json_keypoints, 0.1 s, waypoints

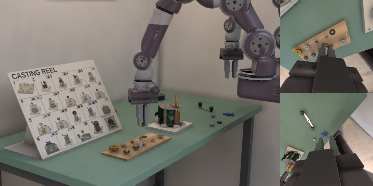R 325 -240 1022, -1 0 -100, -71 -71 0, 23. L 399 359 925, 0 0 -100, -63 -78 0, 11. Base. Camera -420 1584 1348, 55 -81 -21, -83 -56 1
{"right": {"points": [325.9, -240.0, 1142.2, 339.9, -224.4, 1022.1, 309.7, -254.8, 1022.2]}, "left": {"points": [399.5, 359.0, 1045.2, 389.3, 347.1, 925.3, 408.8, 371.1, 925.2]}, "base": [0.0, 0.0, 0.000]}

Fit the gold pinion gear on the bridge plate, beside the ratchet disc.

{"right": {"points": [326.1, -241.1, 1142.0, 340.2, -225.3, 1021.9, 310.0, -255.7, 1022.0]}, "left": {"points": [397.1, 320.8, 1085.2, 389.2, 308.3, 965.2, 403.9, 333.3, 965.2]}, "base": [0.1, 0.2, 0.000]}
